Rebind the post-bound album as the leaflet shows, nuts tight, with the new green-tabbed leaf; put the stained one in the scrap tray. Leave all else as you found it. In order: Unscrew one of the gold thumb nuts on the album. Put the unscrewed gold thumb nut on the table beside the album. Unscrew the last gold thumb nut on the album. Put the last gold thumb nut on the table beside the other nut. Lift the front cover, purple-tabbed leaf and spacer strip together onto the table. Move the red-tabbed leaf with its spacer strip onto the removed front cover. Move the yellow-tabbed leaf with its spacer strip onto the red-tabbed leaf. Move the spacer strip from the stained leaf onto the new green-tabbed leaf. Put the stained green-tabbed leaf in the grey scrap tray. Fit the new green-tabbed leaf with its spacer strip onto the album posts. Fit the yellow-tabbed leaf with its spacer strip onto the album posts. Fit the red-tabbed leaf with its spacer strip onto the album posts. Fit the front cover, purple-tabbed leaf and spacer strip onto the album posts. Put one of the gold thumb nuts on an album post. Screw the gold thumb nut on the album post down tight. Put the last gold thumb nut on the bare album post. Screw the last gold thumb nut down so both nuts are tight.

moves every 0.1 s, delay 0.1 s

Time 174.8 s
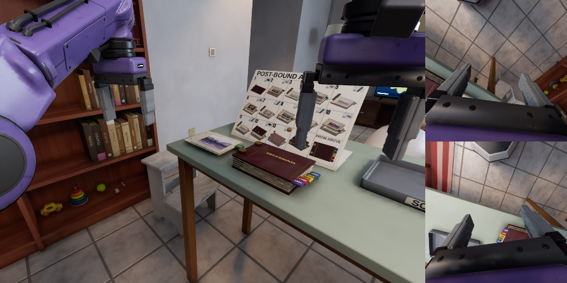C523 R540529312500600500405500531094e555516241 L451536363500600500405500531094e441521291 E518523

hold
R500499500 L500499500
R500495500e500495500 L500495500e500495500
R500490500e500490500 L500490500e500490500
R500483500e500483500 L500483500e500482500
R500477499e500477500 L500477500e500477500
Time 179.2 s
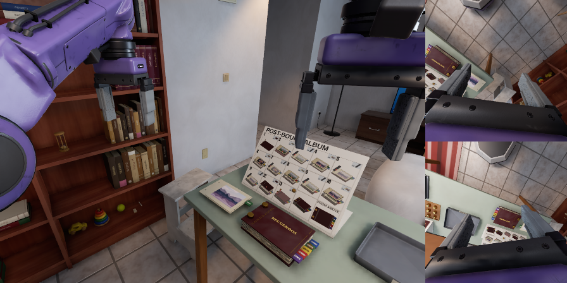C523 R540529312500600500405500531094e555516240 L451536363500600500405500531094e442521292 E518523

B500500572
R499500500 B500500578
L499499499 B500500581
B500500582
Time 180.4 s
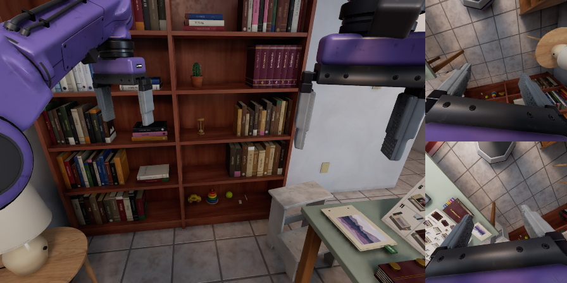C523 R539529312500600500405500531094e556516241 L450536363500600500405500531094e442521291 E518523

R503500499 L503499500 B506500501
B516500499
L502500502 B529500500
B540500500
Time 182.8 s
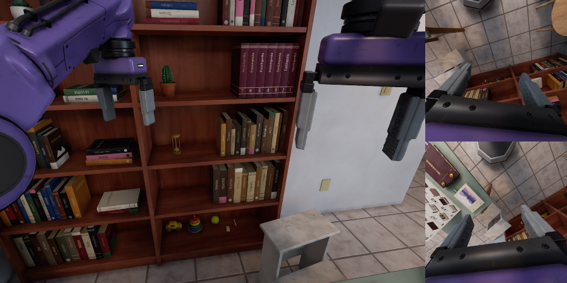C523 R540529312500600500405500531094e555516242 L451536363500600500405500531094e440521290 E518523

B500500447
B500500440
L502499499 B500500434
R502500500 B500500428
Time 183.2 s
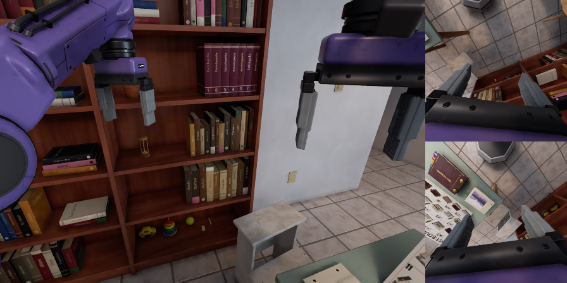C523 R540529312500600500405500531094e555516243 L451536363500600500405500531094e440522290 E518523

B500500423
B500500418
R501500499 B500500415
B500500413
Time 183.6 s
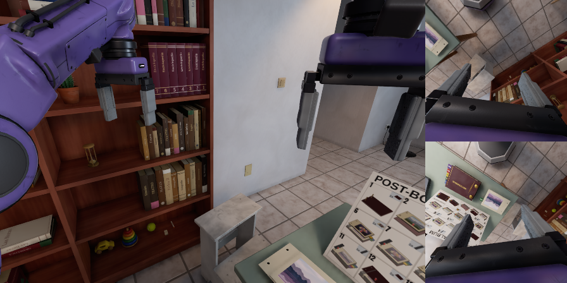C524 R540529312500600500405500531094e555516243 L451536363500600500405500531094e439522289 E518523

B500500411
L500500500 B500500410
B500500410
B500500412
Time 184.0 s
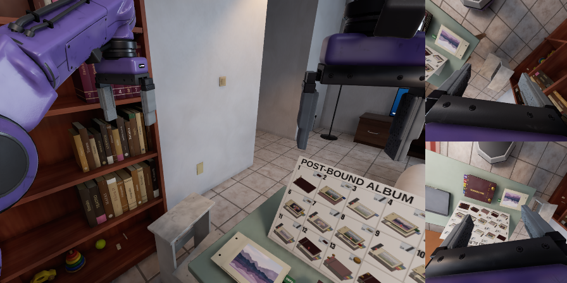C524 R540529312500600500405500531094e555515243 L451536363500600500405500531094e439522289 E518523

B500500414
B500500418
B500500422
B500500426
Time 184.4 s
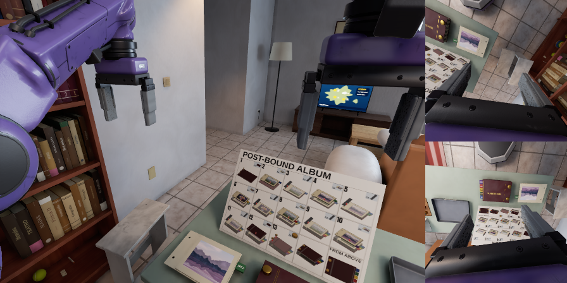C523 R540529312500600500405500531094e555515242 L451536363500600500405500531094e439522290 E518523

B500500431
B500500438
B500500446
B500500453
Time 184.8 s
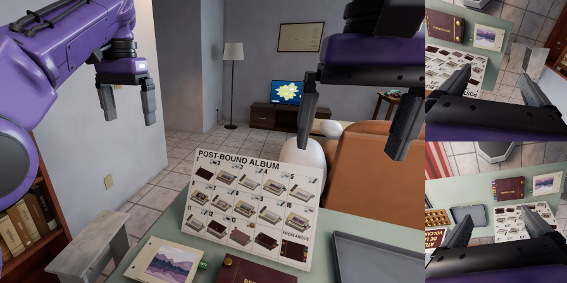C523 R540529312500600500405500531094e555515242 L451536363500600500405500531094e440522290 E518523

R498500500 L498500499 B500500461
B500500469
B500500478
L498500500 B500500487
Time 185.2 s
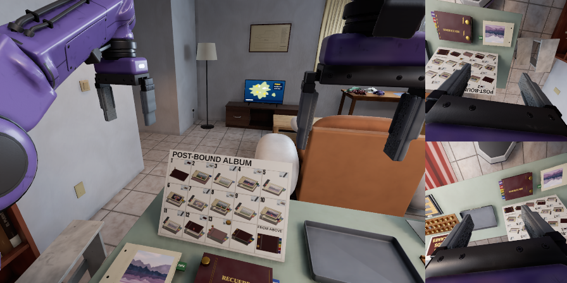C523 R540529312500600500405500531094e555516241 L451536363500600500405500531094e440522290 E518523

R498500500 L498500500
hold
hold
hold
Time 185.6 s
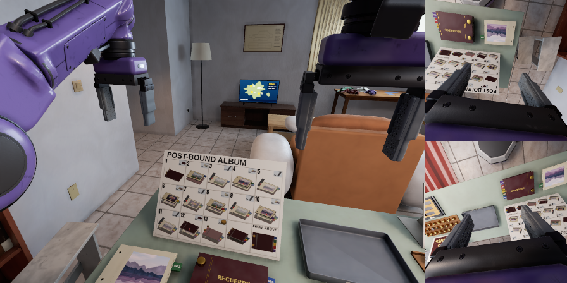C523 R540529312500600500405500531094e555516241 L451536363500600500405500531094e441521291 E518523

hold
E500501
E493514
E481541
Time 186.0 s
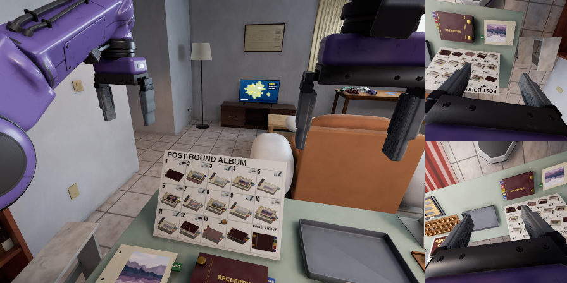C524 R540529312500600500405500531094e555516241 L451536363500600500405500531094e441521291 E518524

E466574
E456598
E454602
E462584
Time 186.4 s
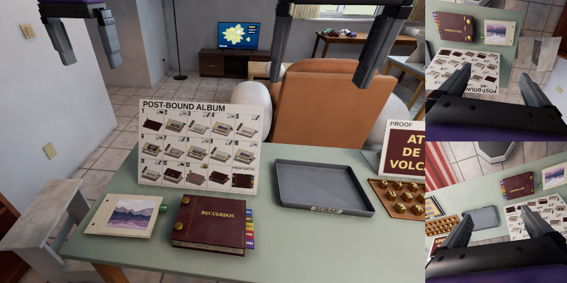C540 R529523319500600500402500518094e553510250 L434530358500600500402500518094e433516285 E510540

hold
hold
hold
hold
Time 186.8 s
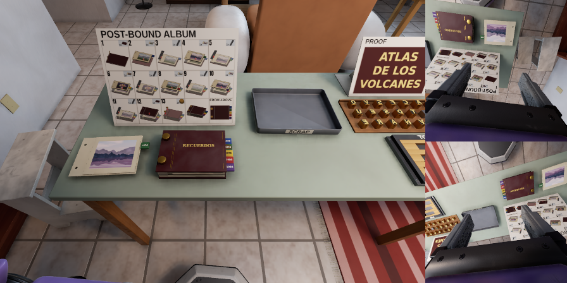C553 R519519324500600500400500508094e551506259 L421526354500600500400500508094e428512281 E504553

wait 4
R498501500499499501500
R494504499498498503500
R489507498497497506500
R482511497495496509500
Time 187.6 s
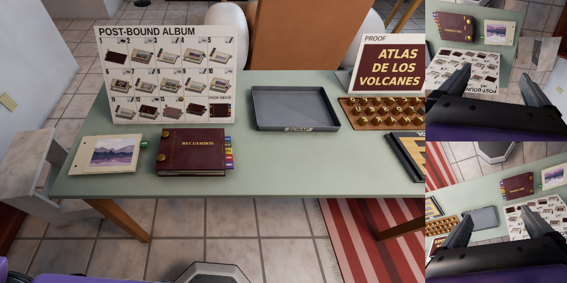C553 R518519325499600499400499507094e551506259 L421526354500600500400500507094e428511281 E504553

R476515496494494513500
R469518495492493517500
R462520495492492520500e505500502
R456520494491491524500e505501503
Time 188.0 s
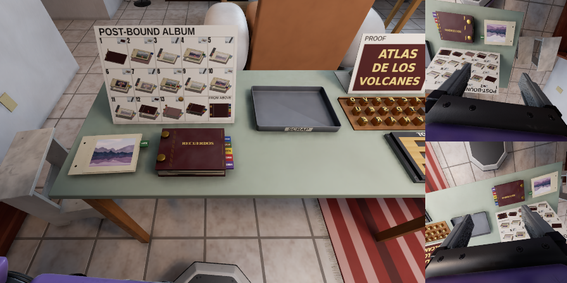C553 R512523324488599493401488502094e552506260 L421526354500600500400500507094e428511281 E504553

R451520494492491527500
R447519495492492530500
R445518497494493533500
R443516500495495534500
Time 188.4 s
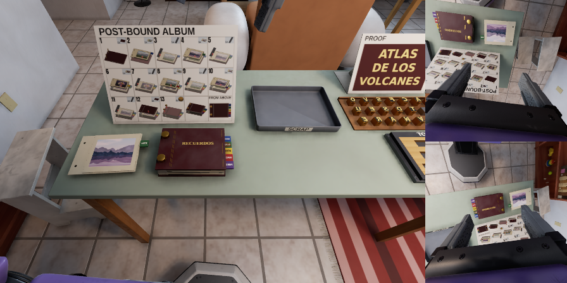C553 R498529322465592483407464495094e554506261 L421526354500600500400500507094e428512281 E504553

R443515503498498535500
R444514507500502535500e514502506
R447515512503505535500e516502505
R452517517505509533500e517502506
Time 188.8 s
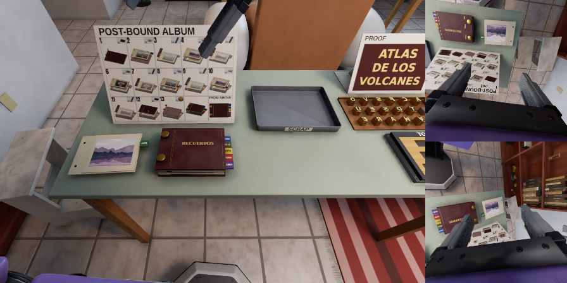C553 R481534322436574477425434494094e557506262 L421526354500600500400500507094e428512281 E504553

R459520522508513530500e516502505
R466525525510517525500e516503505
R475531528511521520500e516503505
R483538529513523513500e516504505
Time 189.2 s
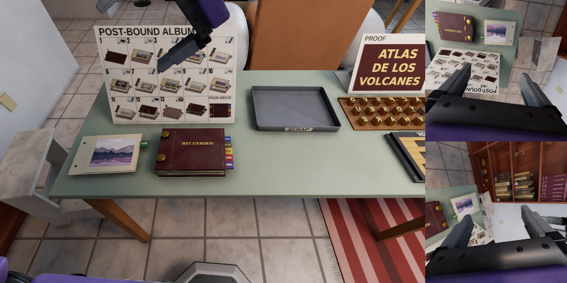C553 R467540328414550489450414495094e561507264 L421526353500600500400500507094e428511280 E504553

R493546528513525507500e516504505
R503554526514526500500e516504505
R512560521513526494500e516504505
R520563516513525489500e515504505
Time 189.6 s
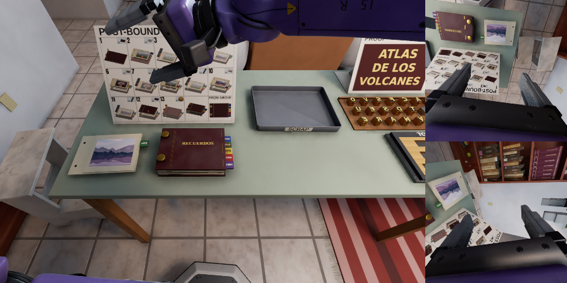C553 R463552336409540515459409494094e566509266 L421526353500600500400500507094e428512281 E504553

R527565510512523484500e514505505
R534567504510521479500e513505504
R540567497508519475500e512505504
R544565491505517473500e511504503
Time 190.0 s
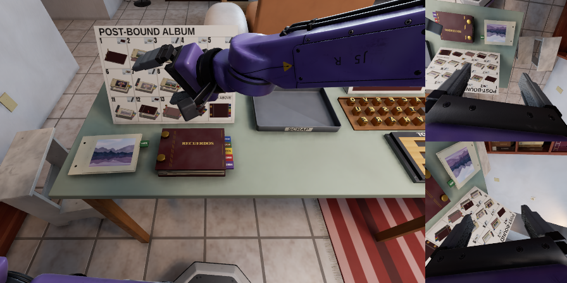C553 R470571340422547542447416494094e571510268 L421526353500600500400500507094e428511280 E504553

R546562484503514472500e509504503
R548558479501511471500e508503502
R547553475500508471500e507503502
R546547474499506472500e506503502
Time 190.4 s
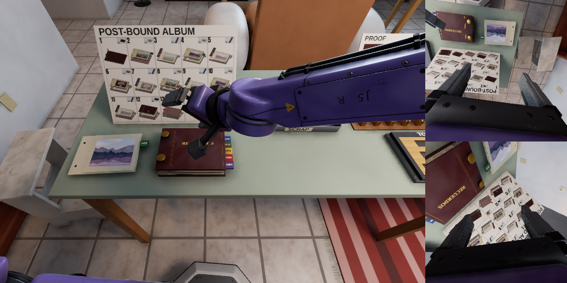C553 R483589337445563555425433501094e575512269 L421526354500600500400500507094e428512281 E504553

R542540473498504474500e506503502
R538533475497503477500e505503502
R533527477497502481500e504502502
R527521481497502484500e503502502
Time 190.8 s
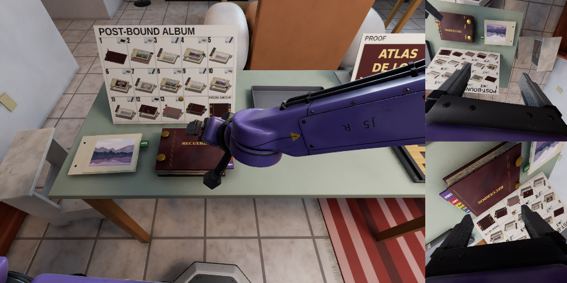C553 R496602330467575557410456506094e577513270 L421526354500600500400500507094e428512281 E504553

R520515485497501488500e502501502
R513509490498501492500e501501501
hold
hold
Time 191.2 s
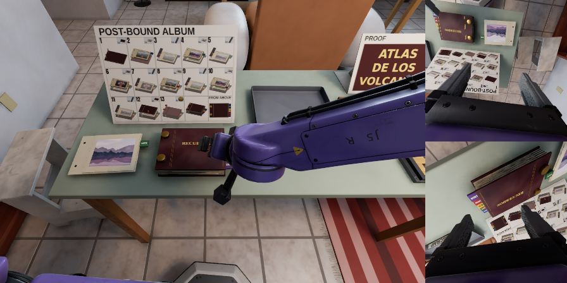C553 R503608324479581555405470508094e578513271 L421526354500600500400500507094e428512281 E504553

hold
hold
R498510506502500501460 L504509500500511500460
R496520511504500501460 L509518499500522500460
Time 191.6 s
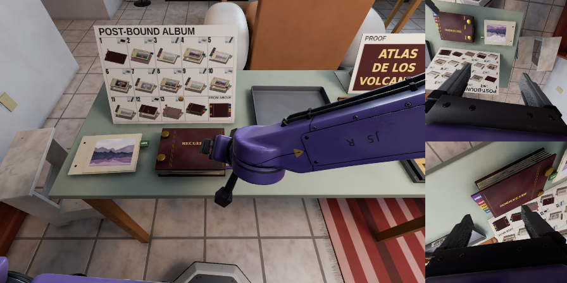C553 R504608324480581555405471508094e578513271 L421526354500600500400500507094e428512281 E504553

R494529515506500502460 L516530499500537500460
R492530515506500502460 L520539499500548500479
R493523511505500502460 L523546499500556500500
R496514506503499502480 L526550498500562500500
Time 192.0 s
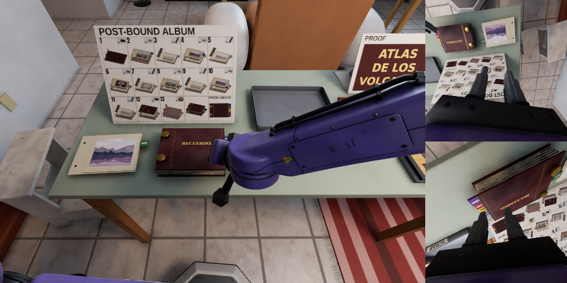C553 R502615328479579558405470507020e573516276 L424533353500600500407500536033e427509276 E504553

R498505503502499501500 L527552498501565500500
L528553497501567500500
R500500500 L528554498501568500500
L528554498500568500500e469510504
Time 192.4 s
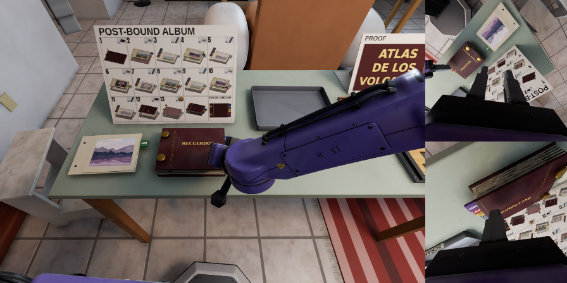C553 R501618329478577560405468506000e571517279 L432548353500600499447500585033e422508271 E504553

L528554498500568500500
L528554498500568499500
L528554498500567499500
L528554498500567499500
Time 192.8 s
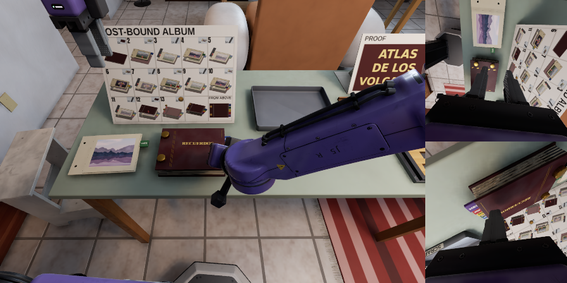C553 R501618329478577560405468506000e571518279 L440565352499600499515501599033e413511273 E504553

L528554498500567499500
L528554498501567499500
L528554498501567499500
L528554498501567499500e485532529
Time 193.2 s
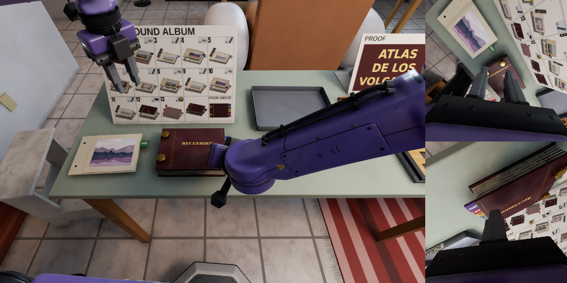C553 R501618329478577560405468506000e571518279 L448581352500600499575501566033e407518280 E504553

L527553498500565500500e488534530
L526550498500562500500e492534529
L522544498500555500500e494530524
L517538499500545499500e496525519
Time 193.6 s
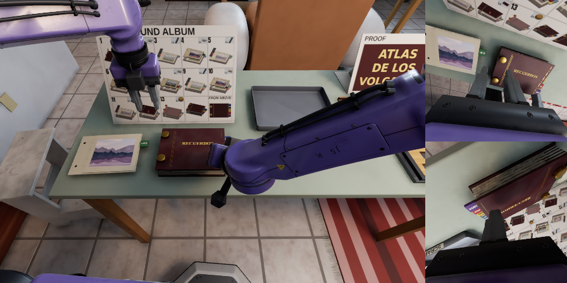C553 R501618329478577560405468506000e571518279 L457597351499600500600501504033e403528289 E504553

L512533499500531499500
L507530499
L504522499
hold
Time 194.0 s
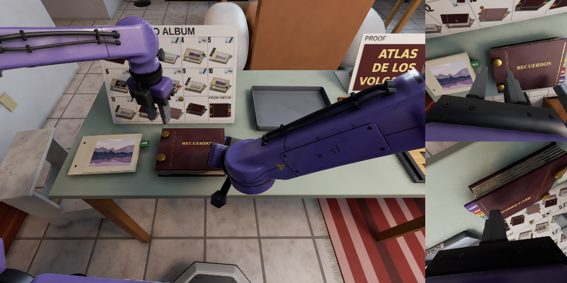C553 R501618329478577560405468506000e571518279 L461608351500600500594500465033e403534294 E504553

hold
hold
hold
hold
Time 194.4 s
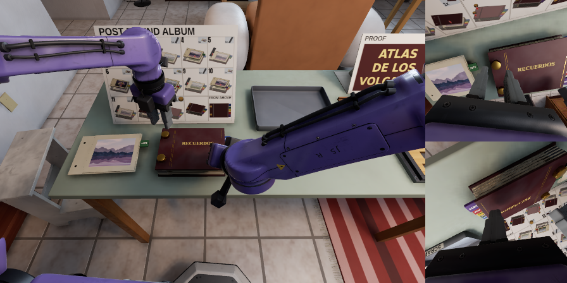C553 R501618329478577560405468506000e571518279 L462611351500600500593500463033e402535295 E504553

R500505499 L500509500
R500510499 L500517500
R500514498 L500526499
R500514499 L500529499
R500512499 L500529499
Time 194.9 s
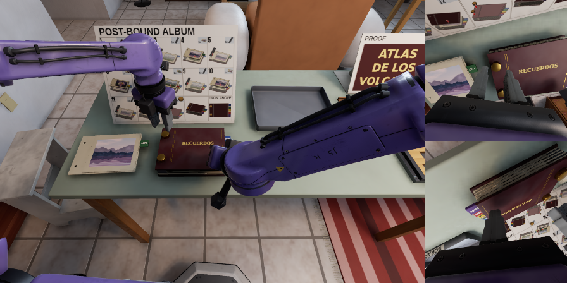C553 R501620329478577560405468506000e570519281 L462615351500600500593500463033e402537296 E504553

R500509499 L500526499
R500506499 L500520499
hold
L500507500
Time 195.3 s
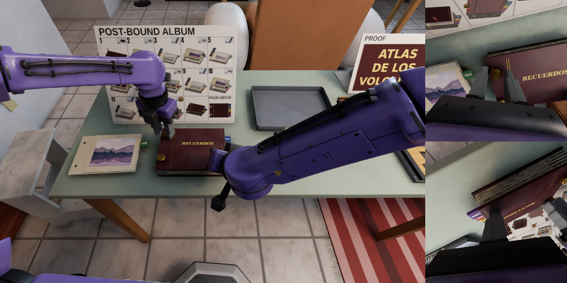C553 R501623329478576561405468506000e569520282 L462623351500600500593500463033e403539298 E504553

hold
hold
L500500501501500500480
hold
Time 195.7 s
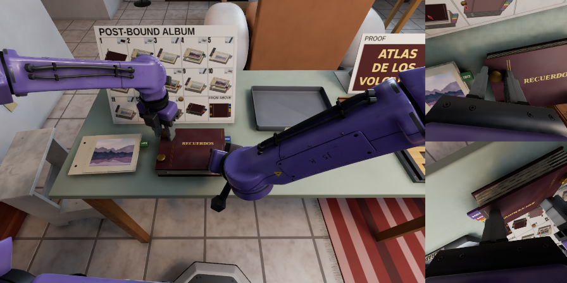C553 R501623329478576561405468506000e569520283 L462625350500600500593500463033e403540299 E504553

hold
hold
L500500500500497500500
L500500500500477500500
L500500500500454500500e509487497
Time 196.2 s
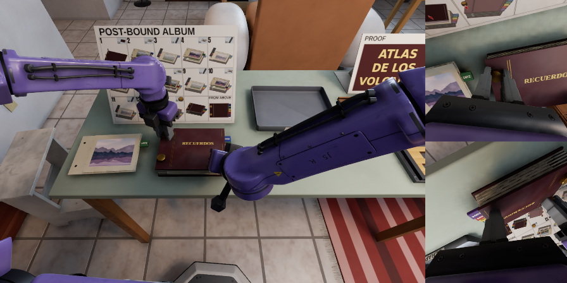C553 R501623329478576561405468506000e569520283 L462625351500600500593500463022e403540299 E504553

L500500500500435500500
L500500500500425500500
L500500500500421500500
L500500500500419500500
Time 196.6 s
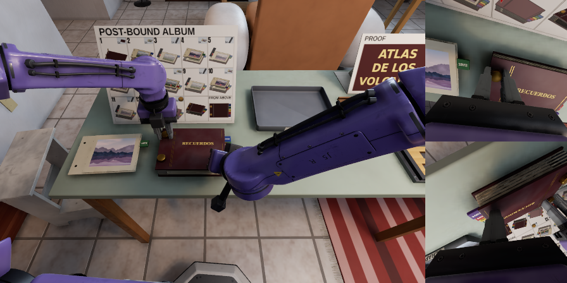C553 R501623329478576561405468506000e569520283 L462625350500600501599500515022e406535298 E504553

L500500500500419500500e528475493
L500500500500419500500
L500500500500419500500
L500500500500419500500
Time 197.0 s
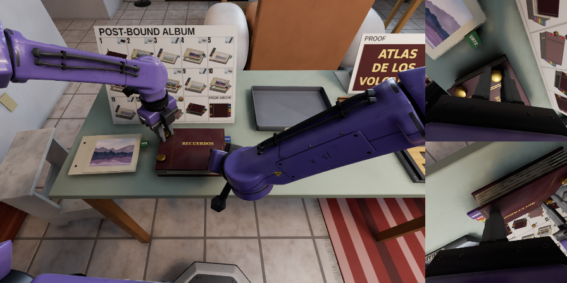C553 R501623329478576561405468506000e569520283 L462625350500600501555500584022e414527295 E504553

L500500500500419500500
L500500500500419500500
L500500500500419500500
L500500500500420500500
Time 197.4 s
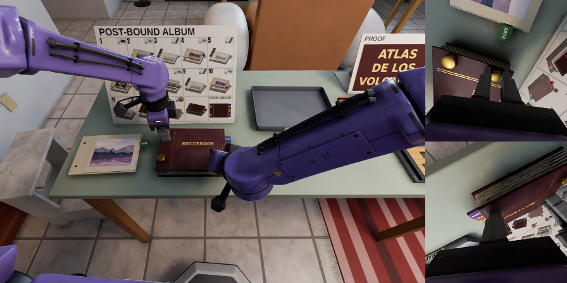C553 R501623329478576561405468506000e569520283 L462625350500600501474499597022e425521293 E504553

L500500500500420500500
L500500500500420500500
L500500500500419500500
L500500500500419499500
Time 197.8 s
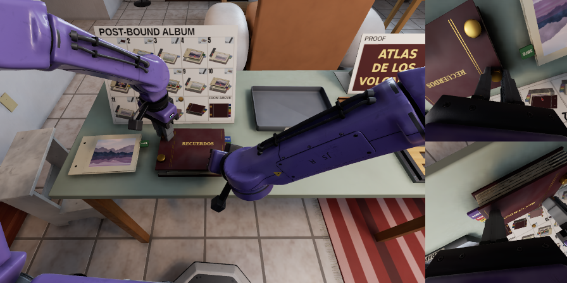C553 R501623329478576561405468506000e569520283 L462625351500600500411500546022e438517290 E504553

L500500500500419499500
L500500500500420500500
L500500500500420500500e528502493
L500500500500420500500e518502496
